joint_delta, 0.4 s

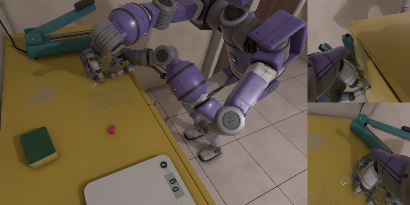R joints 140 -12 -102 26 -109 105 -74, 697 -48 14, -1 -1 -100, 27 -96 1, 49, tips 10 11 124, 23 76 125, 6 76 125, -10 40 65. L joints 96 26 -52 113 37 -56 -46, 632 -40 26, 89 -7 -45, 8 100 1, 24, tips 15 -20 124, 15 -73 125, 6 -44 74, -10 -40 66. Torso joints 185. Camera 781 569 488, -34 -61 -71, -90 43 7

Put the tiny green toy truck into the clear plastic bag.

R496498498493498495498497t505504500i500502500m500501500r500500500 L501509515595475401575523t500515500i499484500m500500501r500500499
